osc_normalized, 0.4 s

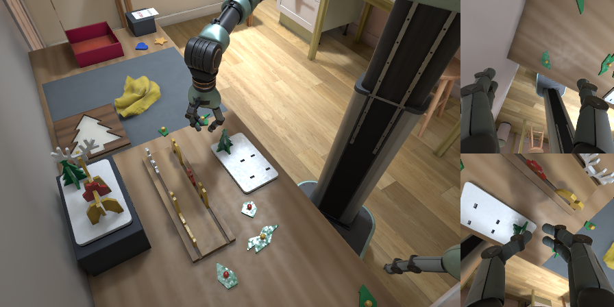R 309 -399 142, 1 -5 -100, 27 -96 5, 16, tips 0 -17 145, 12 16 146, -12 16 146. L 470 218 247, 0 0 -100, 0 -100 0, 126, tips 0 75 145, 12 -74 147, -12 -74 147. Base. Camera 778 23 762, -53 -37 -76, -58 81 0

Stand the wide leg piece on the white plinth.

[0.180, -0.195, -0.001, -0.003, -0.005, 0.439, 0.75, 0.000, 0.000, 0.000, 0.000, 0.000, 0.000, 0.000, 0.000, 0.000, 0.000, 0.000, 0.000, 0.000, 0.000, 0.000, -1.00, 0.000, 0.000, 0.000, 0.000, 0.000, 0.000, 0.000, 0.000, 0.000, 0.000, 0.000, 0.000]
